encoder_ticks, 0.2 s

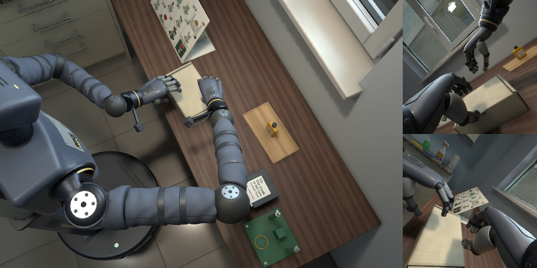R joints 96 44 -124 98 5 8 80, 564 -77 851, 19 36 -91, 43 81 41, 24, tips 15 27 125, 21 69 126, 4 62 124, -13 64 121, -28 67 109. L joints 30 25 -73 122 -29 -78 70, 477 -2 823, 55 -10 -83, -82 15 -56, 50, tips 15 -14 124, 21 -79 126, 4 -79 126, -13 -80 121, -28 -82 109. Torso joints 629. Camera 196 -475 1976, 21 24 -95, 75 -66 0
3135,2547,641,3167,2108,2135,2962,24,15,27,125,21,69,126,4,62,124,-13,64,121,-28,67,109,2390,2329,1219,3434,1717,1163,2843,50,15,-14,124,21,-79,126,4,-79,126,-13,-80,121,-28,-82,109,629

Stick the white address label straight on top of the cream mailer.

3135,2546,642,3167,2108,2135,2962,56,15,-4,125,16,102,125,6,42,85,-11,40,88,-21,41,88,2390,2329,1219,3434,1717,1163,2843,50,15,-14,124,21,-80,126,4,-79,125,-13,-80,122,-28,-82,109,629
